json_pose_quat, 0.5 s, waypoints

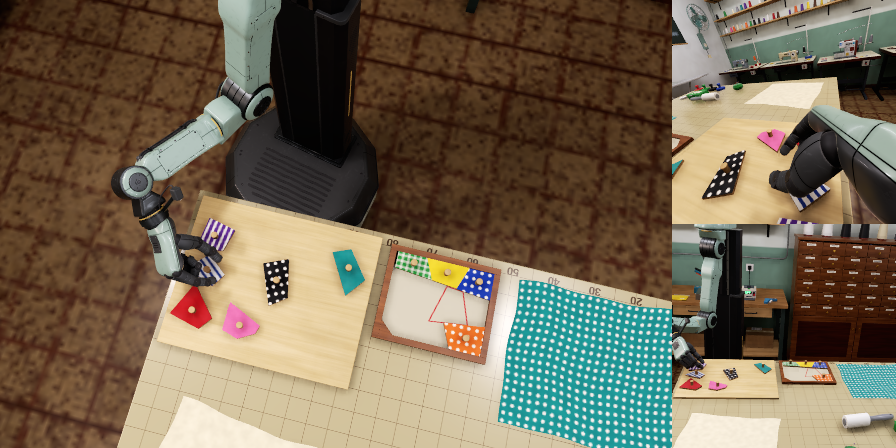R 544 93 78, -19 68 -70, 97 26 0, 17, tips 20 31 149, 20 82 151, 8 52 89, -13 48 79. Camera 655 457 1411, -24 -11 -96, -45 90 1
{"arm": {"position": [0.544, 0.093, 0.078], "rotation": [0.305, -0.562, -0.733, -0.233], "gripper": 0.017, "thumb": [0.020, 0.031, 0.149], "index": [0.020, 0.082, 0.151], "middle": [0.008, 0.052, 0.089], "ring": [-0.013, 0.048, 0.079]}}

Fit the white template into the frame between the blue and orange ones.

{"arm": {"position": [0.552, 0.059, 0.063], "rotation": [0.297, -0.575, -0.725, -0.234], "index": [0.020, 0.082, 0.150], "ring": [-0.013, 0.048, 0.080]}}
